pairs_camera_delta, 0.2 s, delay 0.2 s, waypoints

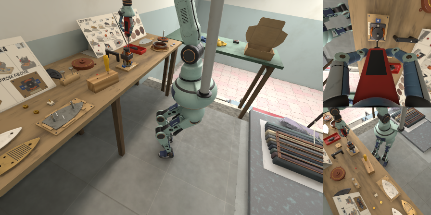R -237 -550 1073, -11 75 66, -63 -56 54, 40, tips 0 -30 146, 25 15 146, -21 13 146. Base. Camera 1412, 10 -75 -66

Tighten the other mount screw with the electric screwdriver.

position x=-3 y=+9 z=+9 rotation rx=-0.4 ry=+0.1 rz=-0.1 grip=-14 thumb thumb_x=+0 thumb_y=+27 thumb_z=-12 index index_x=-32 index_y=-18 index_z=-19 middle middle_x=+29 middle_y=-18 middle_z=-19 | base forward=+0 left=+0 turn_left=+0.0
